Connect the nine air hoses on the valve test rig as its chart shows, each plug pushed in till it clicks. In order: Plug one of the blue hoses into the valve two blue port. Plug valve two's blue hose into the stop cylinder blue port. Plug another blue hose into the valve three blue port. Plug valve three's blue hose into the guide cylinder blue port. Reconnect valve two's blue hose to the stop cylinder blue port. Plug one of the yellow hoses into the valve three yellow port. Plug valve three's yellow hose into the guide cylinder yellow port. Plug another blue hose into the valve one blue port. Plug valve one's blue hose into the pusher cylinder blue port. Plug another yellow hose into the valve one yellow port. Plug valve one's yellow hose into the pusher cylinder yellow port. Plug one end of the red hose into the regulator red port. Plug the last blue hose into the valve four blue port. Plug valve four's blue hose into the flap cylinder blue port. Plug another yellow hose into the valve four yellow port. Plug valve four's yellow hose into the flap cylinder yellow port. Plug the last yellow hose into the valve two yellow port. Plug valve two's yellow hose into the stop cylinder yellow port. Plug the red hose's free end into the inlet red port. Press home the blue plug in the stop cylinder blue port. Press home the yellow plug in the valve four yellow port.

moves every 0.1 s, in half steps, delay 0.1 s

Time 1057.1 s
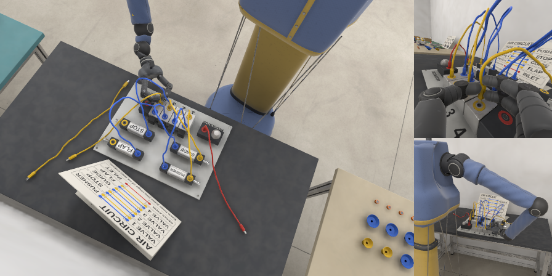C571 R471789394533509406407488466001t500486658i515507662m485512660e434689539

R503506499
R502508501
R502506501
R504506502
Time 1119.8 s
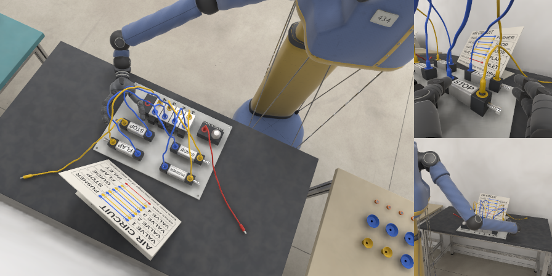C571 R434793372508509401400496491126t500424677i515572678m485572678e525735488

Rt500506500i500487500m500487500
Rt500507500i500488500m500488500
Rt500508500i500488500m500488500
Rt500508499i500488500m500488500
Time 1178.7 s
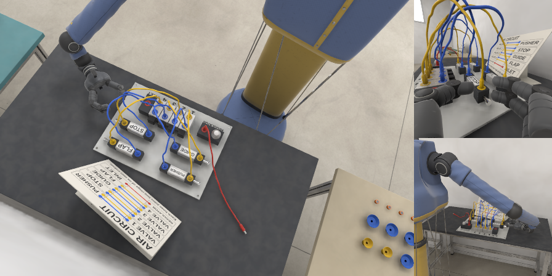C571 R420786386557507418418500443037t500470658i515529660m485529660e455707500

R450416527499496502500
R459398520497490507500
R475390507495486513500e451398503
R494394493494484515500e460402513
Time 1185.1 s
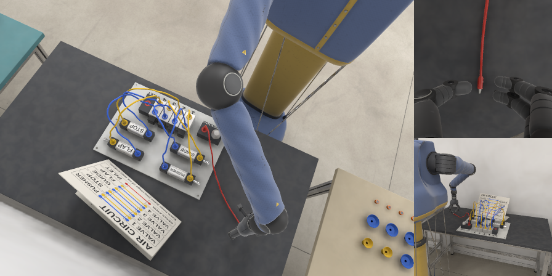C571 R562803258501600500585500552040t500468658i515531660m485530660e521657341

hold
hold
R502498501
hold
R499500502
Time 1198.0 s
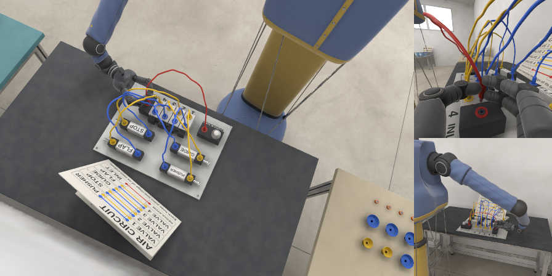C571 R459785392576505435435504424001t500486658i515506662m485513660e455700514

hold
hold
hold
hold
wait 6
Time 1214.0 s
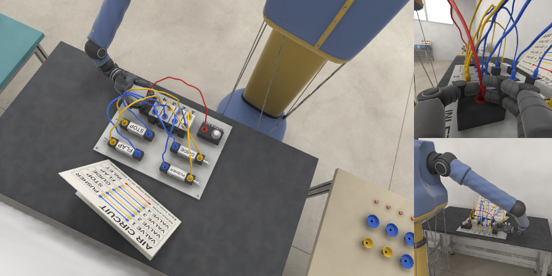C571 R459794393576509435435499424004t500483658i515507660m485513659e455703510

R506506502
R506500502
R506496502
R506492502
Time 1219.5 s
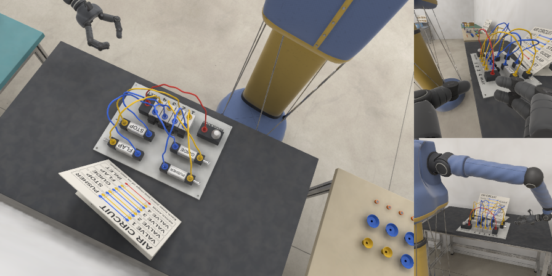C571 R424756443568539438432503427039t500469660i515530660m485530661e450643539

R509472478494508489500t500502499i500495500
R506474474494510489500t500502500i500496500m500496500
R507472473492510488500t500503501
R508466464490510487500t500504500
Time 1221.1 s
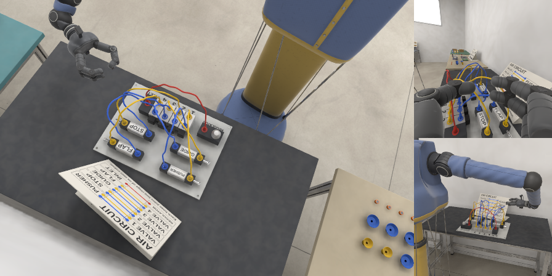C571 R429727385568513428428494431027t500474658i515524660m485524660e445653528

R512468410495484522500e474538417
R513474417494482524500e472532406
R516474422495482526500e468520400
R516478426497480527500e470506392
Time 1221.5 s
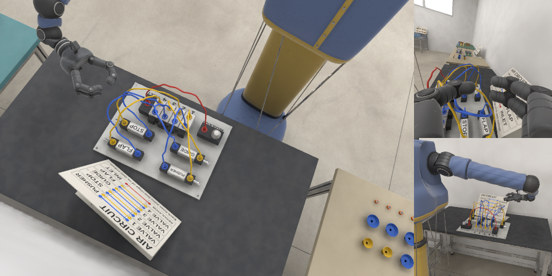C571 R431722367574521436439480423027t500475658i515524660m485524660e440660511

R515478433498480525500e471498388
R515482439499480523500e476486392
R515486448499480523500e476474397
R517488451498478525500
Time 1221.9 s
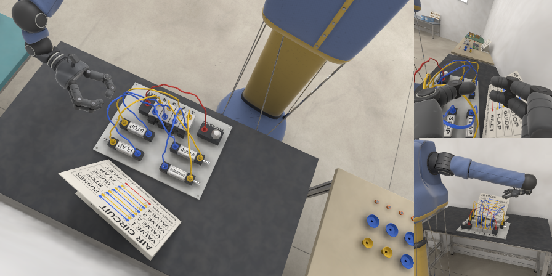C571 R433720354578532446454469416027t500475658i515524660m485524660e435658491

R516488452499476528500
R517488451500476530500
R518490453500474530500
R520492458501474529500e494434396
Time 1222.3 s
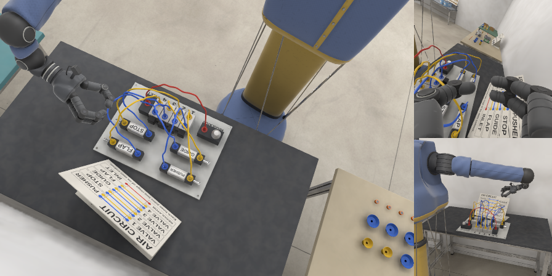C571 R436719344578547459476461411027t500475658i515524660m485524660e432649472

R519494460501474529500e499426400
R518494467500474530500e503422410
R519496471500472530500e508422410
R518496473498472530500e512426416
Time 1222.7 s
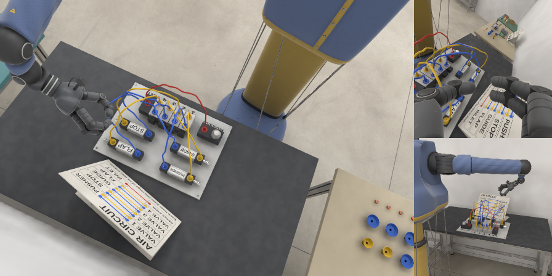C571 R438718337573562473501458409027t500475658i515524660m485524660e432634456

R519498475501474529500e514438421
R520500478501474529500e516440426
R520502483501474529500e516440435
R520500484500474530500e519444439
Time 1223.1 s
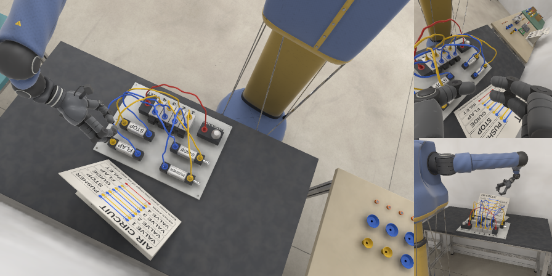C571 R441719333564576486526461412027t500475658i515524660m485524660e435621444

R520500489501472529500e518456442
R521502491501472529500e518462447
R518504493501474529500e518464451
R519506495502474527500e519466456
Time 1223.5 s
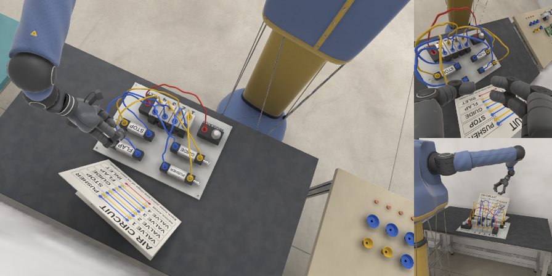C571 R444721331549587497550469419027t500475658i515524660m485524660e438612435

R521504496502472527500
R522504499502472527500
R522506500501472529500
R520508504501472529500
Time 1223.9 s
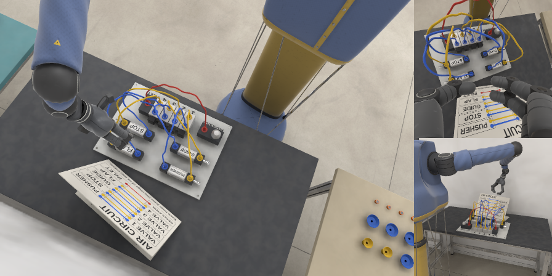C571 R447723330531595506570481431027t500475658i515524660m485524660e441604429

R521508507502472527500
R521506507502474527500
R522510509502474527500
R522508509501474524500e510494476
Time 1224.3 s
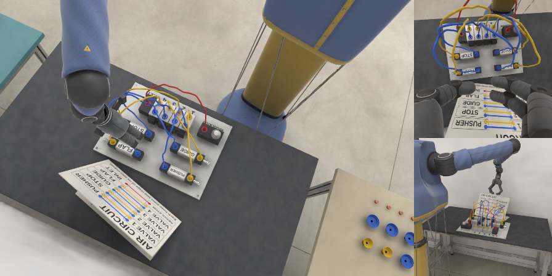C571 R450726332511599511584497446027t500475658i515524660m485524660e444599424

R518506510500478520500
R514504508500484515500
R508502506501492509500
hold
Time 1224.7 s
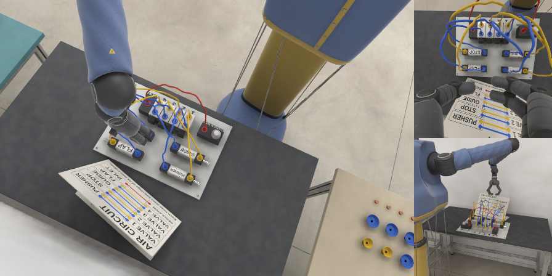C571 R452727333499599512590506457027t500475658i515524660m485524660e445598422

hold
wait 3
R502496501
R500496500
hold
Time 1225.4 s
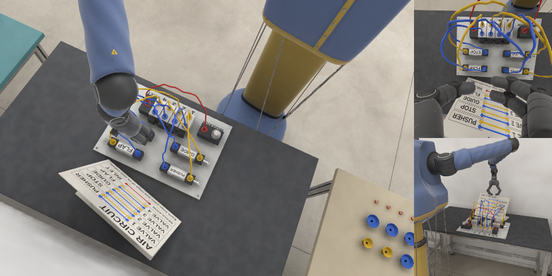C571 R452727333499599512590506456027t500475658i515524660m485524660e445598422

hold
R506518507504500500500
R509540510508500497500
R512562514510502496500
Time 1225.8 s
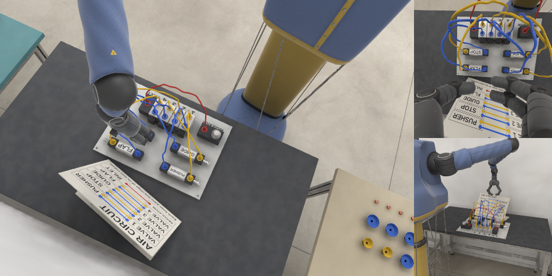C571 R452730334499599514590507457027t500475658i515524660m485524660e446600420

R513570516513502495500
R516578520515502495500e510550450
R518580519515502495500e514550445
R518578519514502497500
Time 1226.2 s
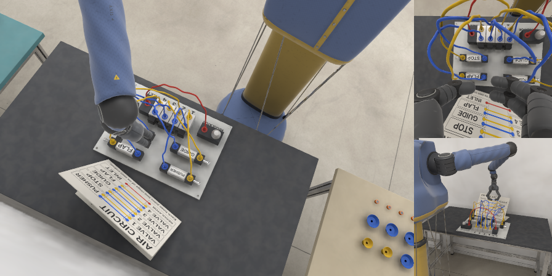C571 R454745337503597524590508456027t500475658i515524660m485524660e447609411

R520578519512502497500
R519578523510500498500
R517578527508500497500
R513574531504500495500e501554487
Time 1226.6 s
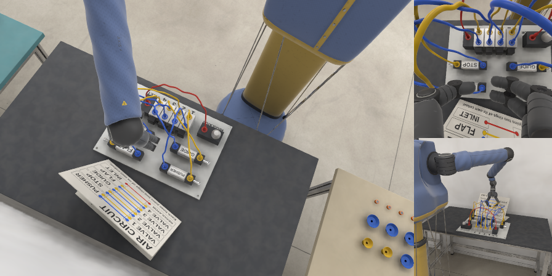C571 R458763342506594532589509456027t500475658i515524660m485524660e449621404

R511572535501500492500e495552502
R510572539497498492500e485550520
R509568541495498491500e476562536
R508552534494498493500
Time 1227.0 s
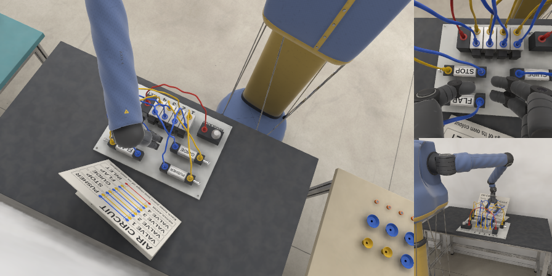C571 R459779349511594533590505457027t500475658i515524660m485524660e446631408

R505536524495500496500e482552532
R505514509
hold
R504496500
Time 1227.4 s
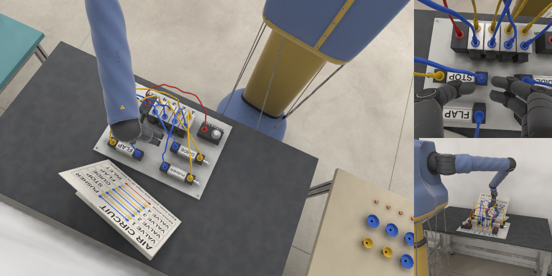C571 R460785353514594531590501457027t500475658i515524660m485524660e444637412

hold
R503500503
R502514512
R503530519
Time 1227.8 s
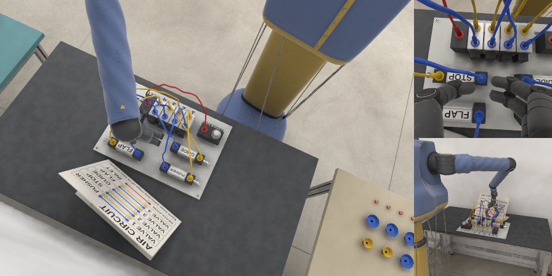C571 R460786353513594531590501457027t500475658i515524660m485524660e444638413

R502534520
R501528518
R503520514
R503510508
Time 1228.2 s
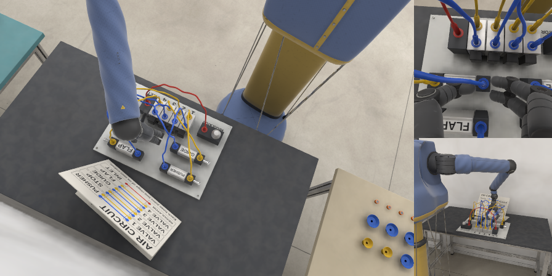C571 R460793357514594531590501457027t500475658i515524660m485524660e443642414

R503502503
hold
Rt500503500i500496500m500495500
Rt500504500i500495500
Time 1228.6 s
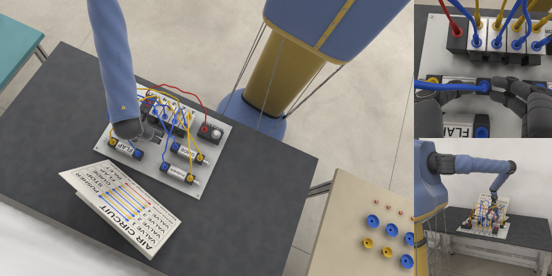C571 R460794358513594531590501457025t500475658i515523660m485523660e443643415

Ri500495500m500495500
Rt500503500i500495500m500495500
Rt500503500i500495500m500495500
Rt500503500i500495500m500495500
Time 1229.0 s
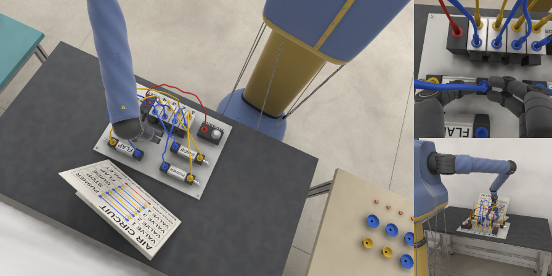C571 R460794358513594531590501457015t500479659i515517660m485516660e443643415

Rt500504500i500495500m500495500
Rt500504500i500495500m500499500
Rt500504500i500495500m500500499
Rt500504500i500495500
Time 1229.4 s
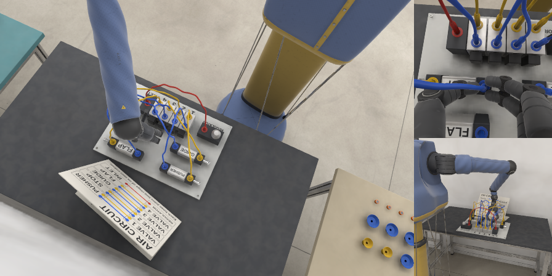C571 R460794357513594531590501457006t500484659i515511660m485515661e443643415

Rt500504500i500496500
Rt500500499i500500499m500499500
Rt500504497i500497498m500494498
Rt500509493i500493495m500489494
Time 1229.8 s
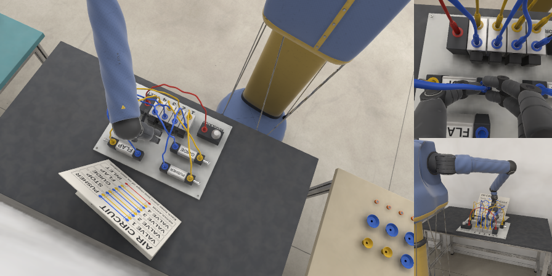C571 R460794357513594531590501457003t500486658i515508659m485515661e443643415

Rt500511493i500491495m500489494
Rt500509495i500493497m500490495
Rt500511494i500493496m500489494
Rm500488495
Rt500512493i500493496m500487494
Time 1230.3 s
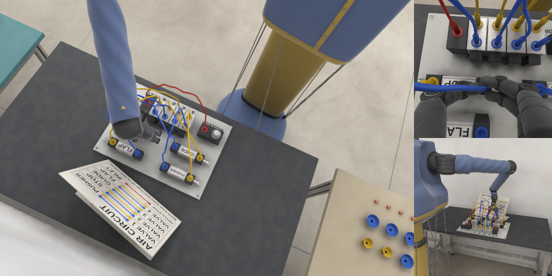C571 R460794357513594531590501457000t500488657i515504658m485514660e443643415

Rt500514491i500492495m500485492
Rt500516490i500491494m500483491
Ri500491495
R504502502m500482491
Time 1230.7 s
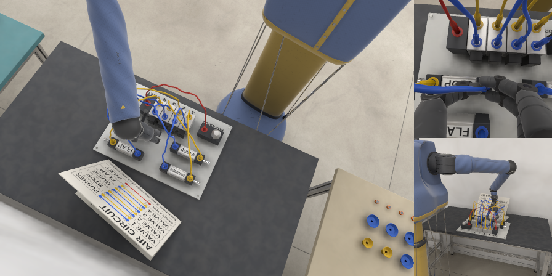C571 R460794357513594530590501457000t500489658i515501657m485515661e443643415

R504506502t500516490
R503508503
R505512504e503524499
R505514504e502532501
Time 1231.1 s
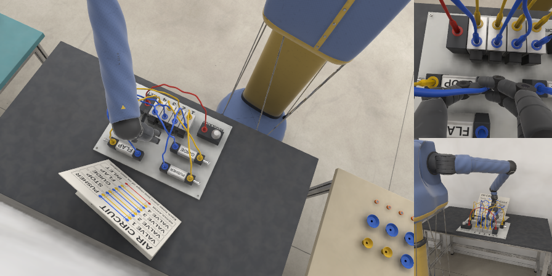C571 R460794357513594530590501457000t500490657i515499656m485514661e443644415

R507512503t500514491i500492496m500488495e502532501
R508508501t500513493m500494498e503522499
hold
hold
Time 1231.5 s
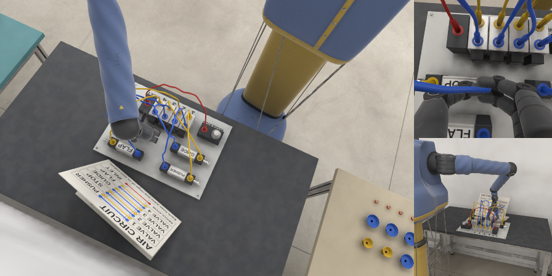C571 R459796358513594530590501457000t500493655i515500655m485501655e443647417

hold
R509504499t500514492
R509500499t500513493
Rt500506496i500499499m500501500
Rt500492500i500514503m500513503
Rt500482504i500519503m500516503
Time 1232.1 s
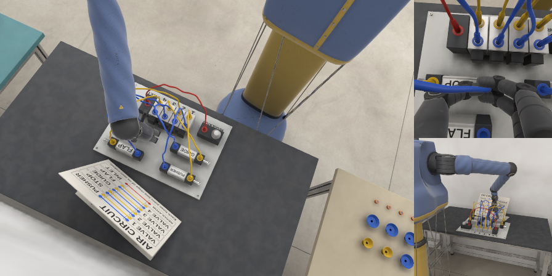C571 R459795358514594531590501457000t500493656i515500656m485502655e443647417

Rt500482505i500519504m500523505
Rt500488502i500522504m500523506
Ri500522504m500521506
Ri500513502m500510503
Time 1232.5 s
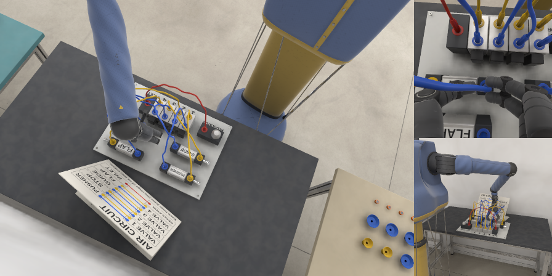C571 R460796357514594531590501457026t500475659i515522659m485524660e443647416

Ri500501501m500499500
Ri500496500m500495499
Ri500495500
R502494501
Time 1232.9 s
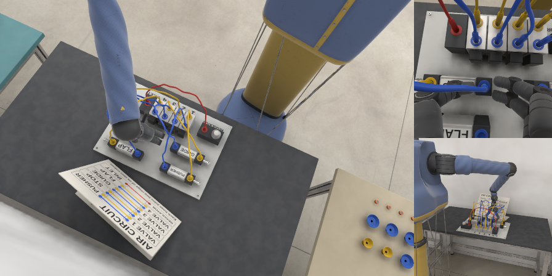C571 R460796357513594531590501457030t500474658i515527660m485526660e443647416

R504492502
R504492502m500499500
hold
hold
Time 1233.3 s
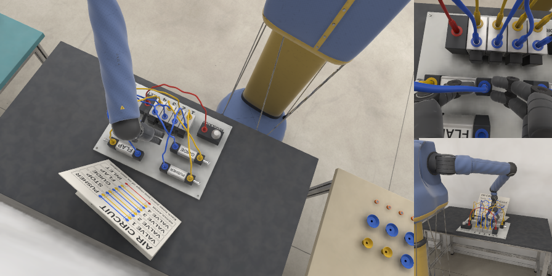C571 R460795358513594531590501457029t500474659i515525660m485525660e443646416

hold
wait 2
R502486494
R502472486
R502448475
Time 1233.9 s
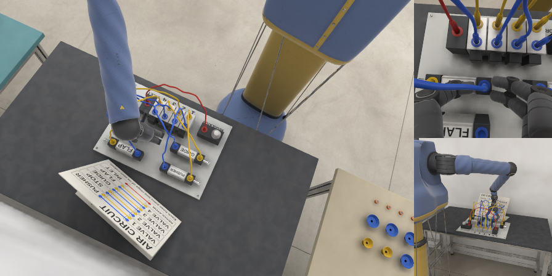C571 R460793356513594531590501457028t500474659i515525660m485525660e443645416

R503428467501500503500
R501418461502500505500
R500418459506502507500e519456456
R497420460506502507500
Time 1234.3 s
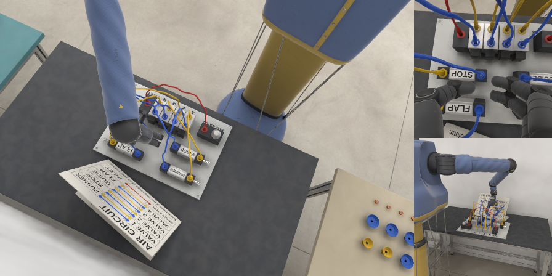C571 R459778349511594532590504457028t500474659i515525660m485525660e444636412

R496420459503502508500e523442455
R492416466499500508500e520428467
R490416472495498507500e513432486
R488414477491500505500
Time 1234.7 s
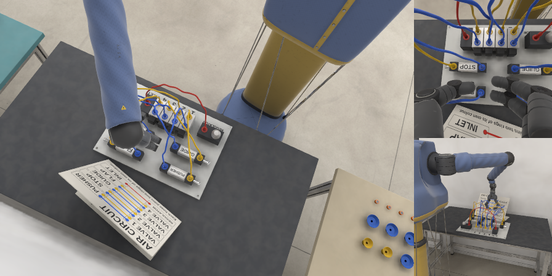C571 R457761341506595531590509456028t500474659i515525660m485525660e447622407

R486412481490500504500
R485412483487498505500
R489414485485498505500
R490412483485498505500e492452540
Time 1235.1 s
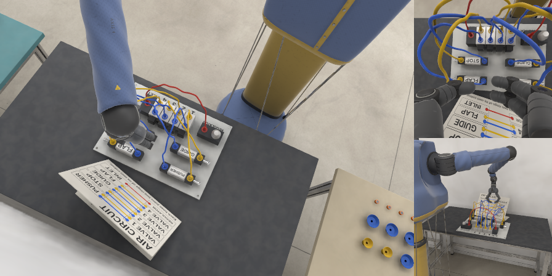C571 R454743337503598522590507456028t500474659i515525660m485525660e445612416

R492416484485498505500
R494426484487498505500
R497444488491500505500
R500466494
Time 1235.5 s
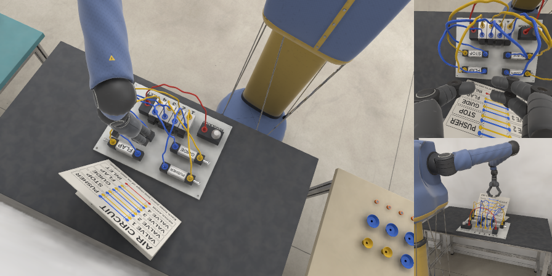C571 R452728333499599513590507457028t500474659i515525660m485525660e444603423

hold
hold
hold
hold
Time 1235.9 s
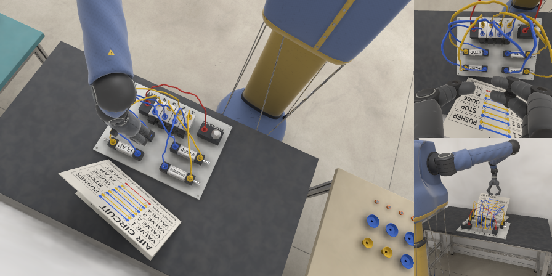C571 R452727333499599513590507456028t500474659i515525660m485525660e444603423

R504496502t500493508i500508507m500508507
Rt500474518i500528517m500528517
Rt500455520i500551519m500551519
Rt500447510i500555510m500555510
Rt500460500
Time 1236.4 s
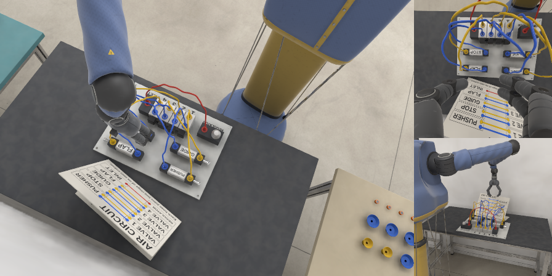C571 R452727333499599513590507456102t500439679i515564681m485564680e444603423

Rt500478496i500517497m500517497
hold
hold
R498490504497504492500t500504500i500497500m500497500
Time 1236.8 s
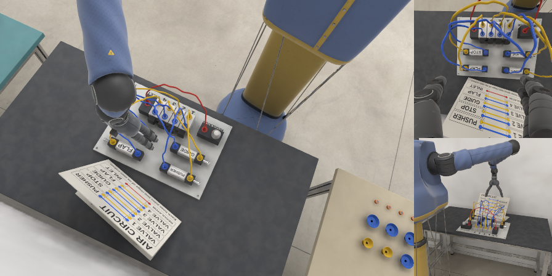C571 R452727333499599513590507456152t500408677i515590678m485590678e444602423

R492482508494508484500t500513500i500489500m500488500
R487476514490514476500i500489500
R487474516490516472500t500510499i500490499m500490499
R486472518490518467500t500507500i500490499m500490499
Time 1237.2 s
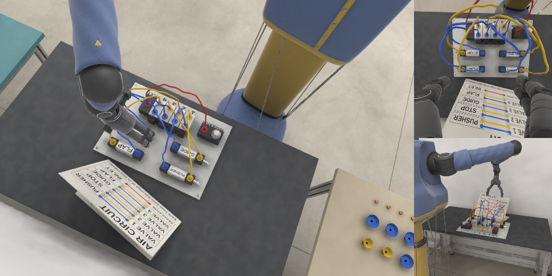C571 R450724335511599507586494450135t500421677i515579679m485578679e440605434

R486472518490518467500t500506500i500490500m500489500e480522563
R488474519490520467500t500506500i500489500m500488500
R488474519490520467500t500506500i500488500m500488500
R488476523490520467500t500507500i500489500m500488500
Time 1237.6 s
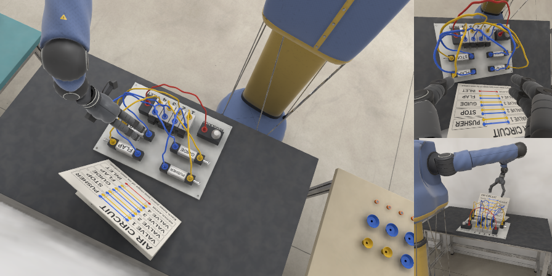C571 R447719338534594497575471440114t500429677i515566678m485565678e436610448

R487478525492520468500t500508500i500488500m500488500
R488480528492520468500t500508500i500488500m500488500
R492482529492520468500t500509500i500488500m500488500
R493482532494520469500t500509500i500488500m500488500
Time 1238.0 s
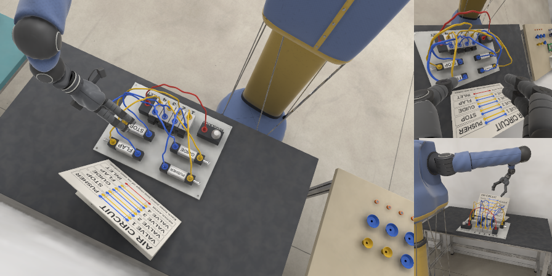C571 R444715343553584485557452433090t500438677i515551678m485550678e433618462

R492484534494520467500t500509500i500488500m500488500
R494486534494522467500t500509500i500488500m500488500
R496490540494522469500t500511500i500488500m500488500
R497492542494522469500t500512500i500488500m500488500
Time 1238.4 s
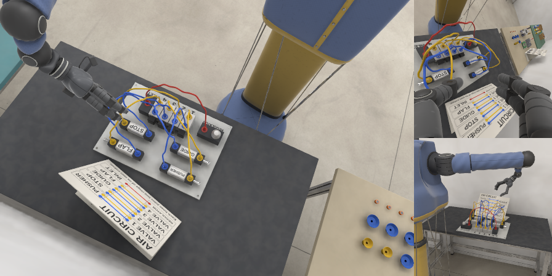C571 R442712350567569473534439429065t500449677i515537678m485536678e432626477

R498494545495524470500t500512500i500488500m500489500
R501498548496524468500t500512500i500494500m500495500
R504500552495524470500t500512500i500495500m500496500
R506506557497526471500t500512500
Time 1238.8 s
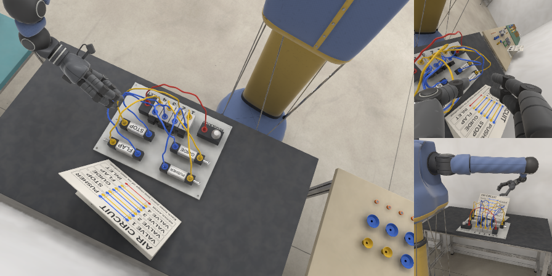C571 R442711359574553459508432427039t500464677i515526678m485525678e434636495

R507510560499526471500t500503499i500495499m500496499
R510516563499528471500t500510496i500490497m500490497
R513522566498528473500t500503499i500498499m500498499
R518528571497530475500t500510498i500496499m500495499
